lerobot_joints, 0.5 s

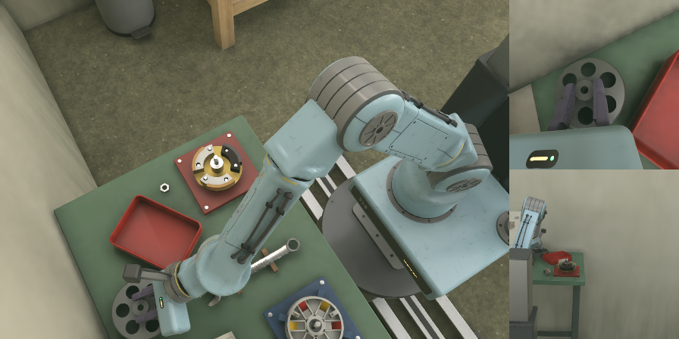R joints 20 37 23 106 -140 31 -56, 711 -73 867, 79 -22 -57, -27 -96 0, 27. Torso joints 380. Camera 590 115 1692, -20 -34 -92, -86 51 1
{"j1.pos": 20.2, "j2.pos": 37.0, "j3.pos": 23.2, "j4.pos": 105.8, "j5.pos": -139.7, "j6.pos": 30.5, "j7.pos": -56.2, "grip.pos": 38, "t1.pos": 380.4}

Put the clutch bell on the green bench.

{"j1.pos": 20.5, "j2.pos": 37.3, "j3.pos": 23.6, "j4.pos": 106.0, "j5.pos": -140.7, "j6.pos": 31.0, "j7.pos": -55.6, "grip.pos": 52, "t1.pos": 380.5}
